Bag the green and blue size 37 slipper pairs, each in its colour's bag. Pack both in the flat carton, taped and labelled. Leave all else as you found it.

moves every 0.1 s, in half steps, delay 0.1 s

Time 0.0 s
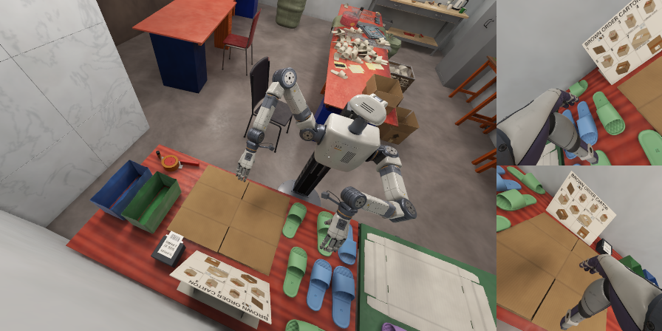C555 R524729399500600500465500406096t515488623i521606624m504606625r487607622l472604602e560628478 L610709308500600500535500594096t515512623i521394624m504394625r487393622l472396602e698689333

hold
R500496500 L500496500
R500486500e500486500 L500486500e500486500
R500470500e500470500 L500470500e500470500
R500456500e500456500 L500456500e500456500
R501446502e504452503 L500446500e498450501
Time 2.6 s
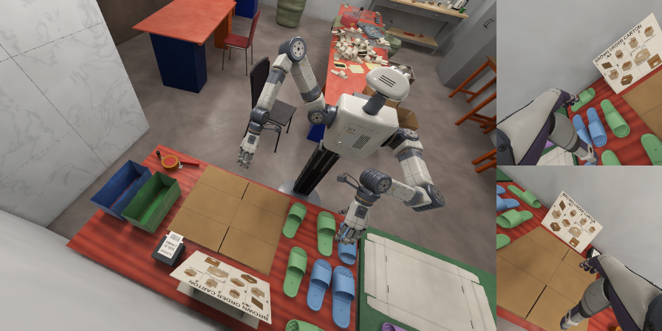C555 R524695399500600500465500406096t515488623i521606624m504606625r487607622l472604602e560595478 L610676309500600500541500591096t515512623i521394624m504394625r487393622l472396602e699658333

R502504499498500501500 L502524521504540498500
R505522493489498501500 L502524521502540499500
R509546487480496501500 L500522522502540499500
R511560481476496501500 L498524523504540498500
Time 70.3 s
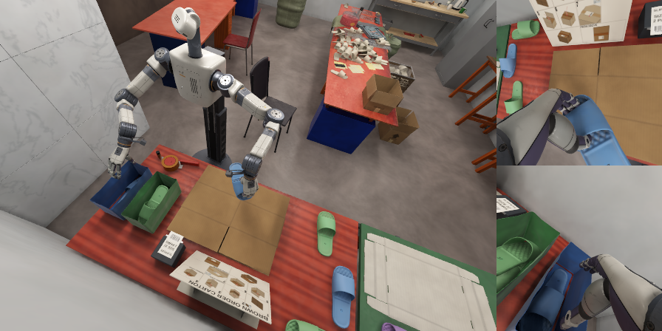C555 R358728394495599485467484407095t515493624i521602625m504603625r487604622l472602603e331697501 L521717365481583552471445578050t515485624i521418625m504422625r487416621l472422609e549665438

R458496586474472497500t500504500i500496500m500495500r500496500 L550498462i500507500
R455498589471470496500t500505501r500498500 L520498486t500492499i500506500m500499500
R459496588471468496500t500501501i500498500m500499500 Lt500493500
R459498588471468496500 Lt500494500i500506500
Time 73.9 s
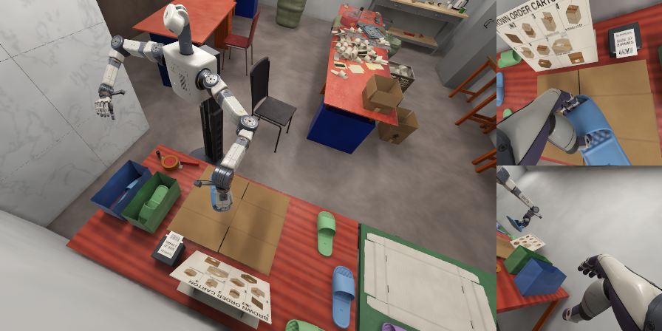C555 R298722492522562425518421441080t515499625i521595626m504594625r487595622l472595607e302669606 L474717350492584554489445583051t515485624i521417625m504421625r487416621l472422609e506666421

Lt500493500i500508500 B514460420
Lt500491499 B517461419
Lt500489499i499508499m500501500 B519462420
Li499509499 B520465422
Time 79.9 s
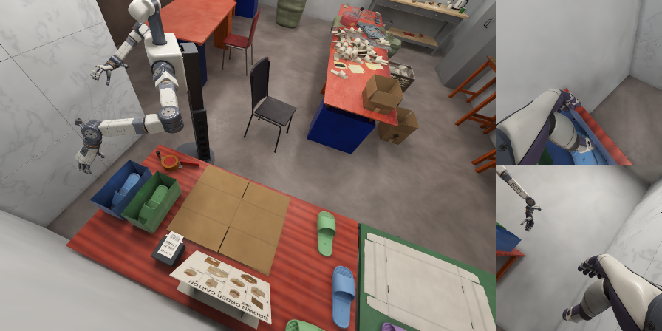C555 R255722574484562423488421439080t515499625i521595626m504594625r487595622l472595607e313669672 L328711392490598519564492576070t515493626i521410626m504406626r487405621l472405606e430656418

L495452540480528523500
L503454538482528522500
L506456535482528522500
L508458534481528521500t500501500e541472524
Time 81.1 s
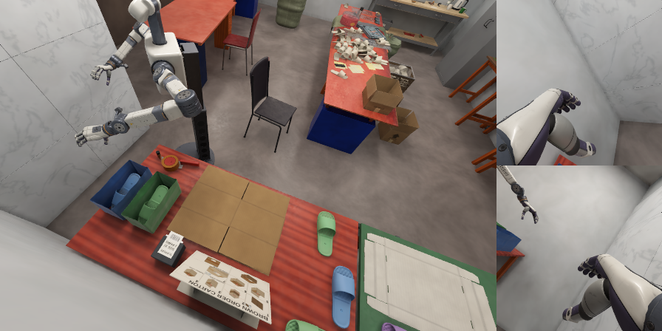C555 R255722574484562423488421439080t515499625i521595626m504594625r487595622l472595607e313669672 L326698411450587500585548523080t515501624i521406626m504406626r487405621l473407607e447641428

L469566527490526529500e448516468
L467568528493526530500
L467562528495526531500
L470552526498526532500
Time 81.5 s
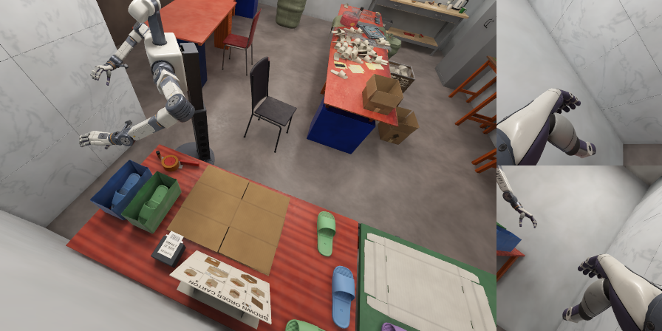C555 R255722574485562423488421439080t515499625i521595626m504594625r487595622l472595607e313669672 L319711416434575506575565506080t515501624i521406626m504406626r487405621l473407607e437647422

L477544525500528531500
L480536523501528529500
L482526522501528529500
L485520523501528529500
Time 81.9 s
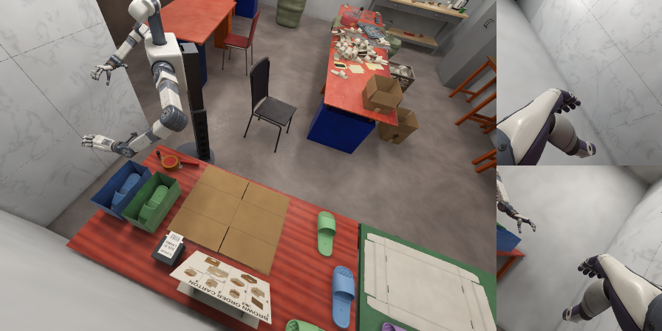C555 R255722574484562423488421439080t515499625i521595626m504594625r487595622l472595607e313669672 L315718421423560519560580492080t515501624i521406626m504406626r487405621l473407607e429659418

L488516521503528528500
L492514520503528528500
L495514516505528529500
L496516515506526526500
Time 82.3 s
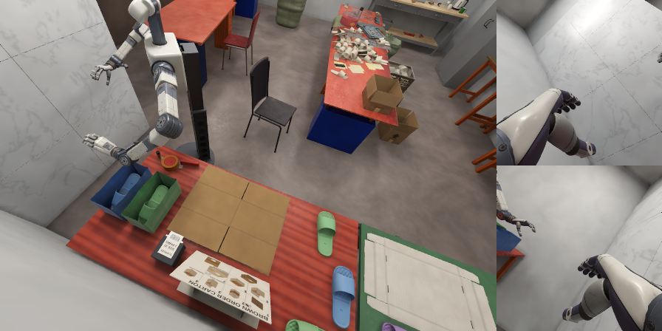C555 R255722574484562423488421439080t515499625i521595626m504594625r487595622l472595607e313669672 L313720426418544536541590484080t515501624i521406626m504406626r487405621l473407607e422671416

L498510510504516516500
L498504505
hold
hold
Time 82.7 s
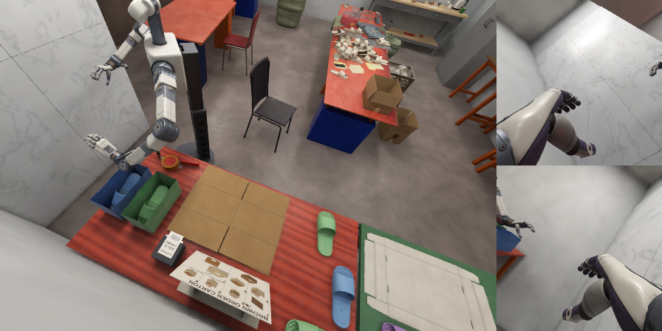C555 R255722574484562423488421439080t515499625i521595626m504594625r487595622l472595607e313669672 L313721427417537542533593483080t515501624i521406626m504406626r487405621l473407607e418675416

hold
hold
hold
L499502498
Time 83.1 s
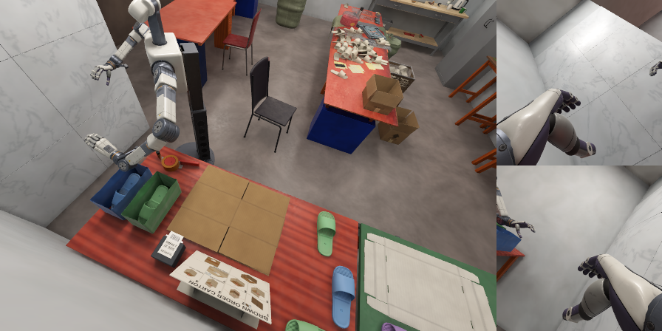C555 R255722574484562423488421439080t515499625i521595626m504594625r487595622l472595607e313669672 L312721427417537542533593483080t515501624i521406626m504406626r487405621l473407607e418675416

hold
hold
L499500498
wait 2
R500494500e500494500 L501494502e497490499
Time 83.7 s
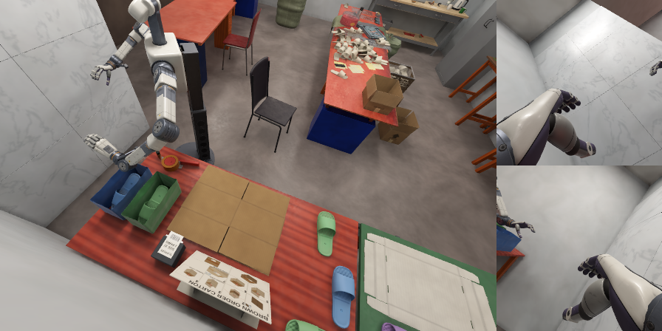C555 R255722574484562423488421439080t515499625i521595626m504594625r487595622l472595607e313669672 L312721427417538542533593483080t515501624i521406626m504406626r487405621l473407607e418675416

R500480500e500480500 L501480502e497478499
R500464500e500462500 L500462500e500462500
R500450500e500452500 L502450499e502452499
R500444500e504450503 L502444499e504448498
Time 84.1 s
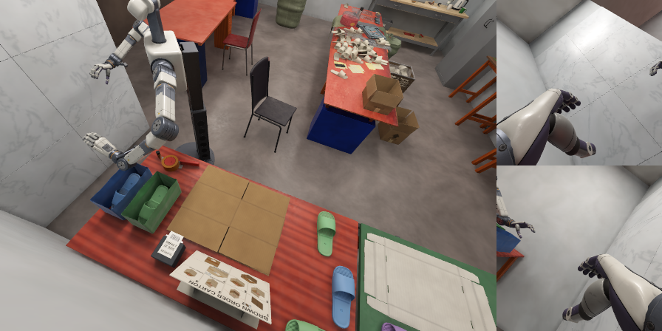C555 R255717574484562423488421439080t515499625i521595626m504594625r487595622l472595607e313663672 L312716427417537542533593483080t515501624i521406626m504406626r487405621l473407607e418669416

R500452500e504456503 L500452500e502454499
R500458500e500458500 L500460500e500460500
R500472500e496464497 L500472500e494468501
Re496482496
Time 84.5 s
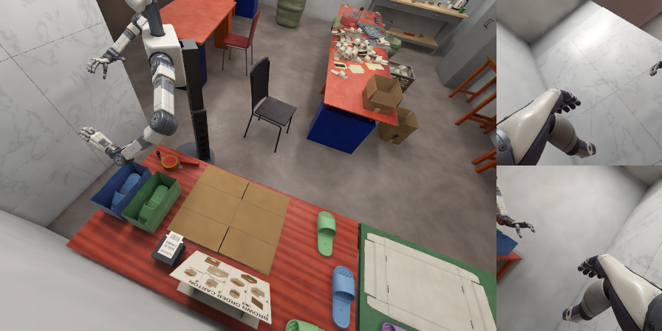C555 R255708574484562423488421439080t515499625i521595626m504594625r487595622l472595607e313654673 L313707427417537542533593483080t515501624i521406626m504406626r487405621l473407607e418660416

hold
hold
hold
hold
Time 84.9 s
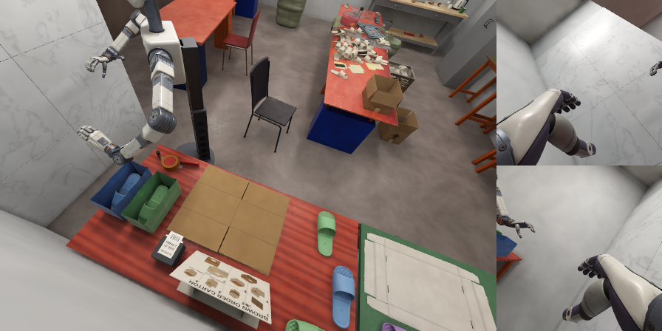C555 R255707574485562423488421439080t515499625i521595626m504594625r487595622l472595607e313654672 L313706427417538542533593483080t515501624i521406626m504406626r487405621l473407607e418660416

L500500500
B498502502
B495505506
B490509511
B485514515
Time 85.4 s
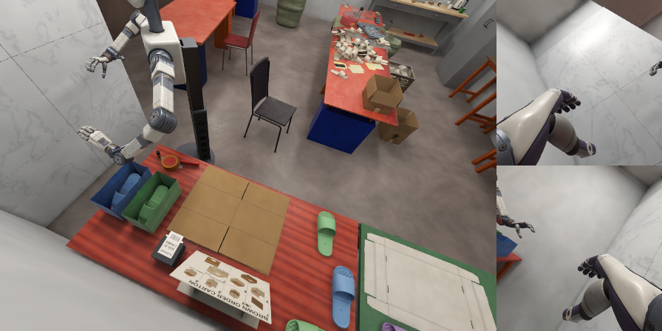C555 R256708572485562423488421439080t515499625i521595626m504594625r487595622l472595607e313654670 L315706426417538541534593483080t515501624i521406626m504406626r487405621l473407607e422660416

B480519520
B475523525
B471528530
B468533534
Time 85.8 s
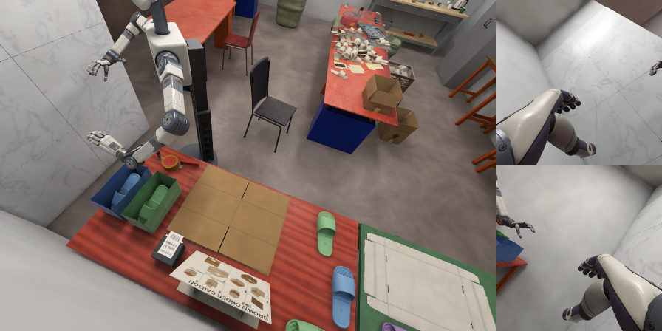C555 R267707559490562422492421439080t515499625i521595626m504594625r487595622l472595607e318654659 L334706417415538536535593485080t515501624i521406626m504406626r487405621l473407607e444660413

B465537537
B462542541
B460547544
B459552547
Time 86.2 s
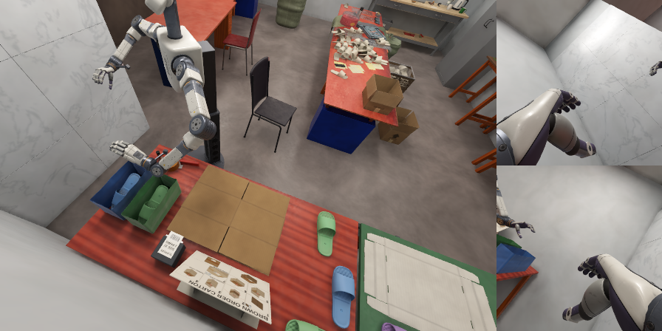C555 R290708533500562421500421438080t515499625i521595626m504594625r487595622l472595607e327654640 L375706399411538525536593490080t515501624i521406626m504406626r487405621l473407607e481660409

B459556549
B459559551
B459563553
B461565553
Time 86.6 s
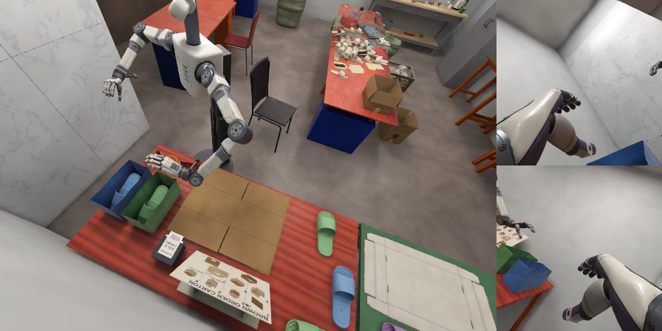C555 R316707505510562422508421439080t515499625i521595626m504594625r487595622l472595607e342654613 L417706384408538514537593494080t515501624i521406626m504406626r487405621l473407607e526660407

B463568554
B466570554
B469571553
B472569551
